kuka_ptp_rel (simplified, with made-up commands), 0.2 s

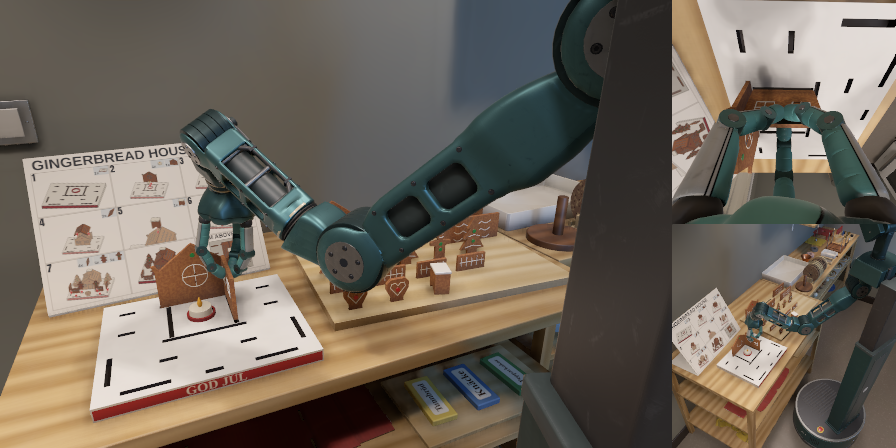R joints -61 40 85 -34 -103 -125, 380 428 100, -3 8 -100, -99 13 4, 3, tips 0 -8 150, 6 3 151, -13 8 152. Torso joints 635. Base. Camera -325 243 448, 93 0 -36, -1 -100 -2

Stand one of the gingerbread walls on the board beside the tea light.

PTP_REL {A1 0.02, A2 -0.35, A3 -0.42, A4 0.11, A5 0.64, A6 0.43}
GRIP(0.0)
